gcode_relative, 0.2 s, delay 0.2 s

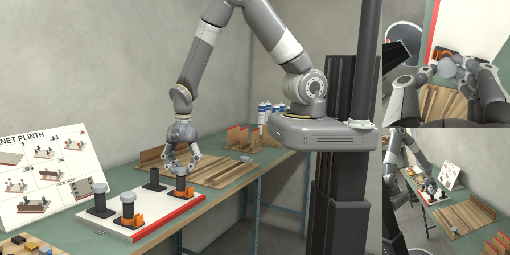R 476 -77 122, 2 -1 -100, 92 -40 2, 43, tips 0 -32 176, 30 21 176, 0 34 179, -30 20 176. Base. Camera 512 1193 535, -6 -98 -20, -100 5 1

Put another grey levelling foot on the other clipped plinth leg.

G91 G1 X0.0 Y0.9 Z-0.2 A-0.3 B0.1 C-25.3 S28.4
